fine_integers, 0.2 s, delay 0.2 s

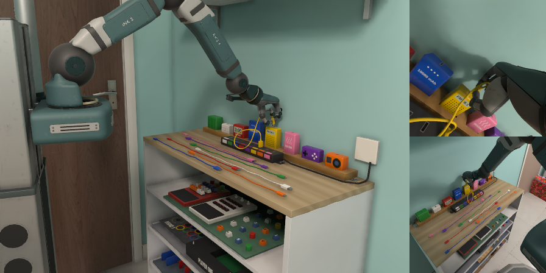R 741 126 113, 35 -1 -94, 91 24 34, 2, tips 17 34 107, 18 57 108, 7 45 63. Base. Camera 89 -1000 376, 31 92 -24, 95 -32 1
74094,12634,11333,17487,22330,3121,184,1731,3418,10653,1837,5707,10828,657,4497,6273,0,0,0

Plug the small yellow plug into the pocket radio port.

74196,12630,10984,17491,22323,3116,0,1819,4025,10420,1941,5101,10501,660,4500,6266,-3,0,4
